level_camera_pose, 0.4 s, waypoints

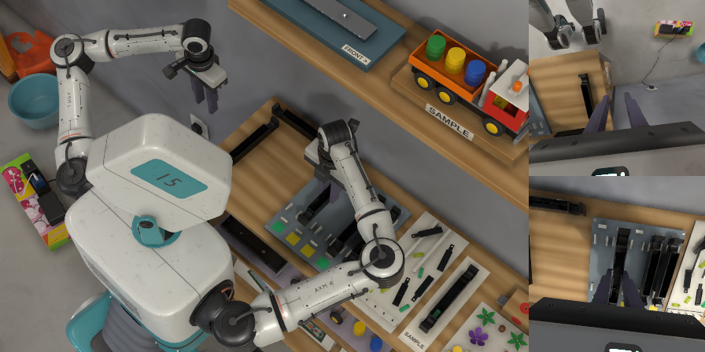R 120 1657 913, 0 100 1, 73 0 -68, 23. L -181 1603 1148, 0 100 0, -73 0 69, 36. Base. Camera 1734, -2 86 50, 100 2 0
R530914478500600501573500432023 L455901537500600500427500569036 B500500500

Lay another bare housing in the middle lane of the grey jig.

R538921471500600500574500432017
